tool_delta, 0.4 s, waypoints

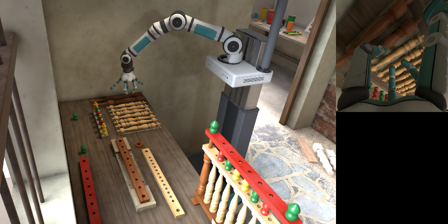R -212 888 1705, 4 100 9, 38 7 -92, 48, tips 0 -32 147, 110 -35 132, 19 26 146, -19 26 147, -112 -37 129. Base. Camera 1004, 4 52 85, 100 -7 0

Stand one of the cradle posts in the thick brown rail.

R472426530505492499499t500500500i503499496m500500500r500500500l500500500 B500500500
